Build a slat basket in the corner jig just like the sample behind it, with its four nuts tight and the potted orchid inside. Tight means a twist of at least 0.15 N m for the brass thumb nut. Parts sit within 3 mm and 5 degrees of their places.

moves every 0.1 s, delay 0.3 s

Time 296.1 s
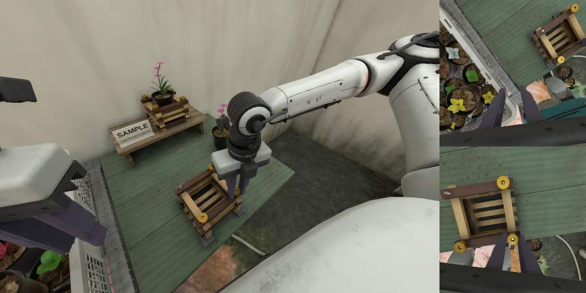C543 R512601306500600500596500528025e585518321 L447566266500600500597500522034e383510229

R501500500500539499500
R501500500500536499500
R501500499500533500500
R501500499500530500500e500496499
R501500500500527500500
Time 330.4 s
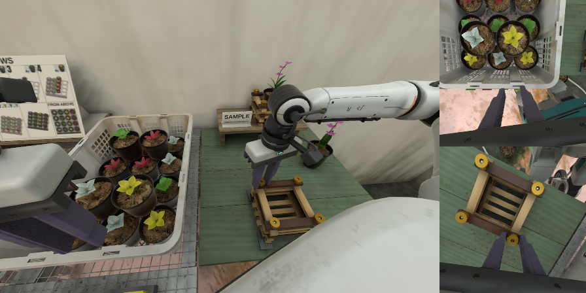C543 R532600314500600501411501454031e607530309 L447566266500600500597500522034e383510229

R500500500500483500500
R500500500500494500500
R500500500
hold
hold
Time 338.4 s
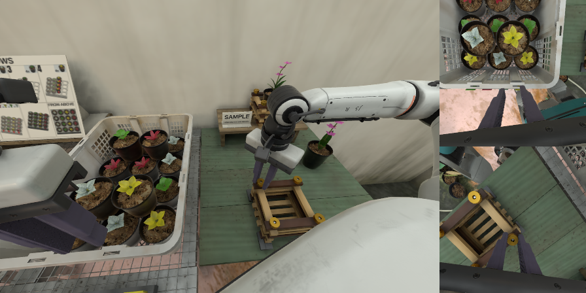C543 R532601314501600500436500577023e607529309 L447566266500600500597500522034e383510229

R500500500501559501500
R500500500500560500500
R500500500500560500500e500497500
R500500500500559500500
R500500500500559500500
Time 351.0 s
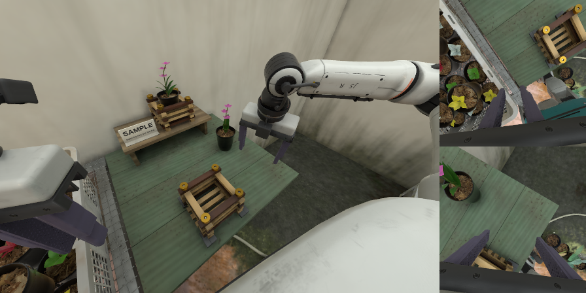C543 R532588337504598521591506459117e604525311 L447567266500600500597500522034e383510229

R488500543517457505500
R486501541516458507500
R485501536515461508500
R485501532514465509500
R483502530513469509500
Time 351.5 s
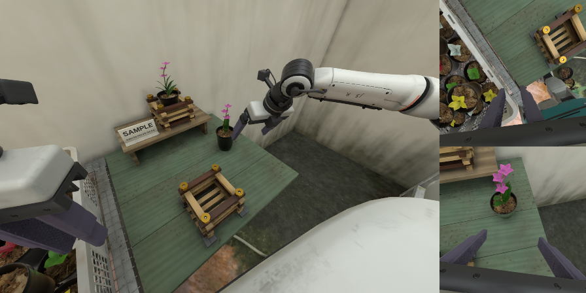C543 R527587361475588541591507540119e612531305 L447567266500600500597500522034e383510229

R479503529512471509500e492501508
R474503526510476508500e484499517
R470503522507485506500
R471505515504491504500
R476504510502495503500
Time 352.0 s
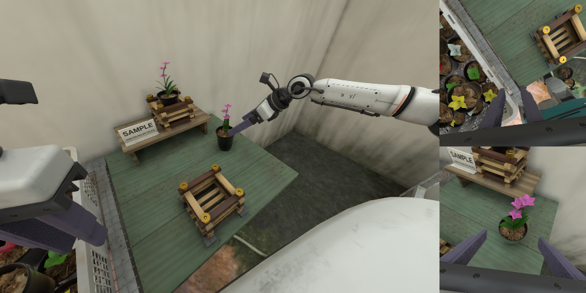C543 R517589378440573533550502587119e613534303 L447567266500600500597500522034e383510229

R484502506501498502500
R492501503
hold
hold
hold
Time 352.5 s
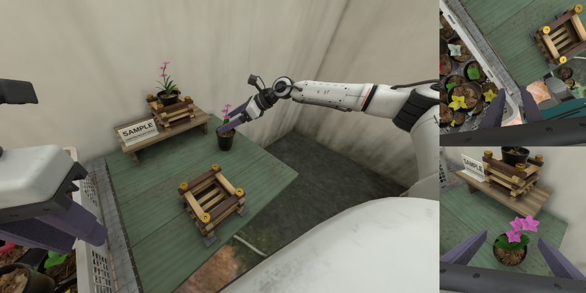C543 R505591384431567527537500593119e603535312 L447567266500600500597500522034e383510229

R500506500
R500514500
R500524500501500501500
R500529500
R499524500
R499516501500500500460
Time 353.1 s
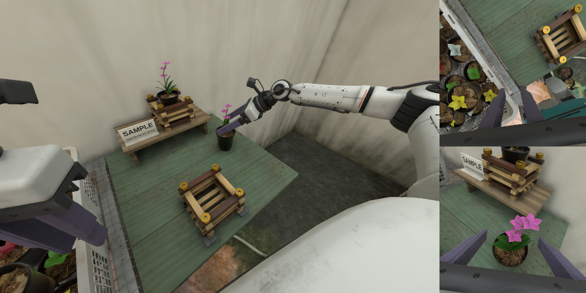C543 R505594385431567528538500593119e603536313 L447567266500600500597500522034e383510229

R500508500500500500460
R500502500500500500460
R500499500500500500460
R500500500500500500460
R500500500500500500490
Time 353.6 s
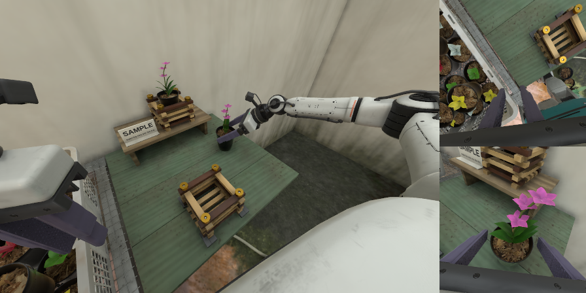C543 R505605385431566528538500593105e602540313 L447567266500600500597500522034e383510229

R500500500500500500490
R500500500500500500490
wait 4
R500492500
R500482498
R498470490500497500500
R496463479500494500500
R494463467500490500500e510488491
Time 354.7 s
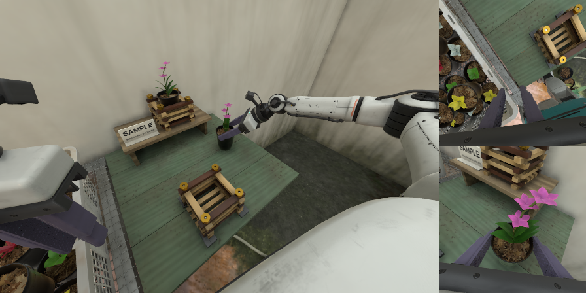C543 R505603385431566528538500593087e602540313 L447567266500600500597500522034e383510229

R492468458499487500500
R490471453499486500500
R490473451500486500500
R491476450500485500500
R491479449499484500500
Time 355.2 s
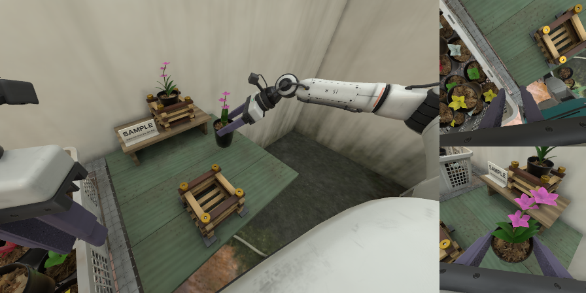C543 R502585369428567517522500597087e607535309 L447567266500600500597500522034e383510229

R490484447499484501500
R490488445499483501500
R491492444499483500500
R491496444500483500500
R491499445500484500500e497497502
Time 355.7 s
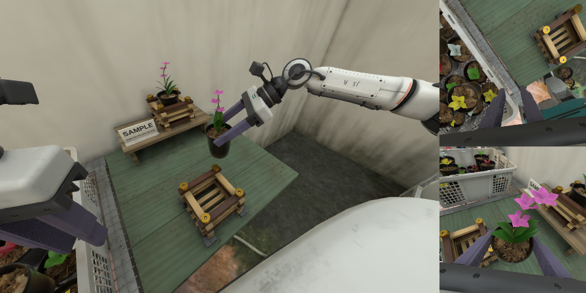C543 R496574341426567496494500600087e611533305 L447567266500600500597500522034e383510229

R492501449499485500500e497495503
R494501462499488500500
R496501476499492500500
R498500489
hold
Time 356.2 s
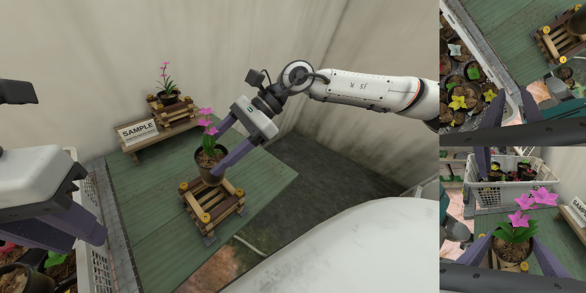C543 R492572312430567474466500594087e611532306 L447567266500600500597500522034e383510229

hold
hold
R501507499
R501516499501500501500
R501526499
R501533500
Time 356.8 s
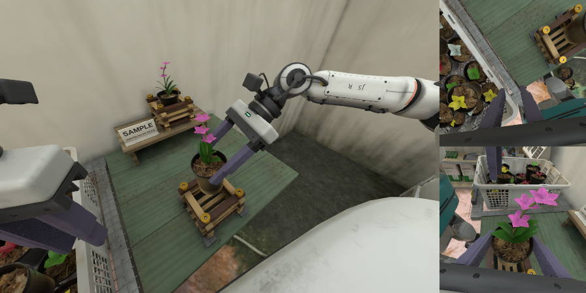C543 R491572308432567471461501592087e609532307 L447567266500600500597500522034e383510229

R500536500
R500534500
R501529500
R501522500
R500515500
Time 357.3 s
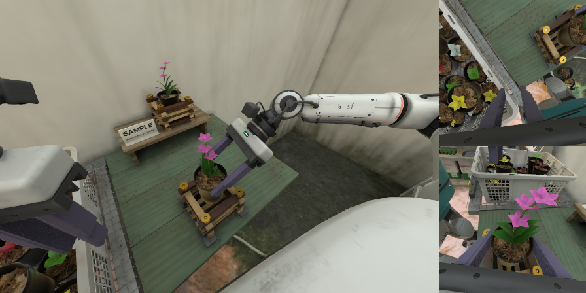C543 R491587307431566471461500592087e610536307 L447567266500600500597500522034e383510229

R500510500500500499524
R500505500
hold
R500501500
hold
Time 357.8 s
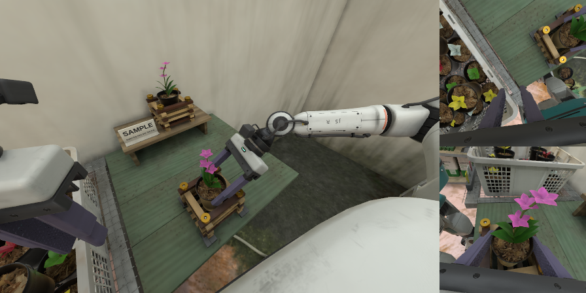C543 R491598307431567471461500592087e609539308 L447567266500600500597500522034e383510229

hold
hold
hold
R500493500
R501485500
R504475502
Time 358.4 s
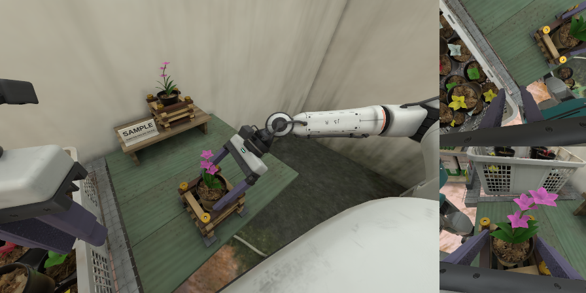C543 R491599307432567471461500592111e609539308 L447567266500600500597500522034e383510229

R508466504
R518464508
R528468511
R532471514
R533472514
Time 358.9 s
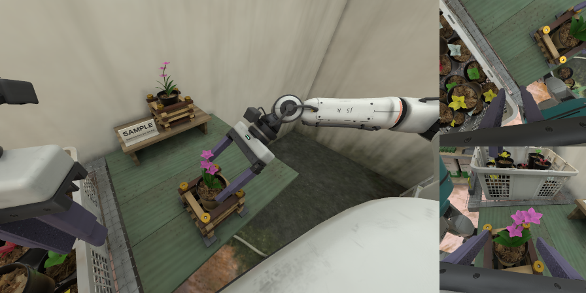C543 R494586309432567472461500592111e611537306 L447567266500600500597500522034e383510229

R532473514
R530476512
R522482509
R513489506
R506495503
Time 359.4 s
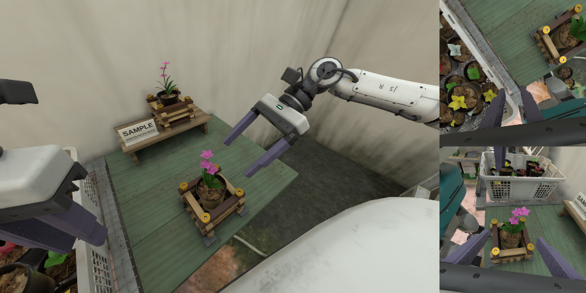C543 R512571316431567472462500592111e620536295 L447567266500600500597500522034e383510229

hold
hold
hold
hold
hold
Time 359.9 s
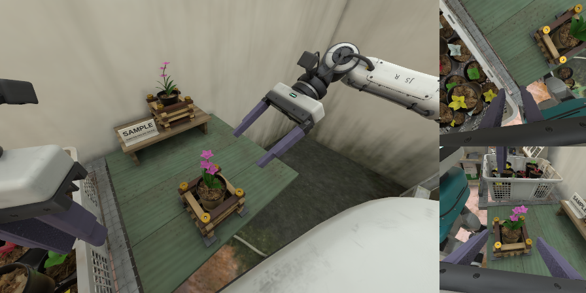C543 R517566318432567471461500592111e622536292 L447567266500600500597500522034e383510229

hold
hold
hold
hold
hold
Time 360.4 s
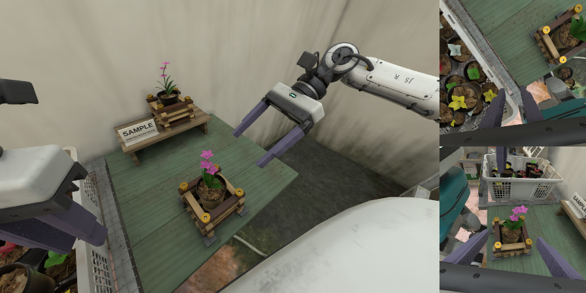C543 R517566318432567471461500592111e621536292 L447567266500600500597500522034e383510229

done
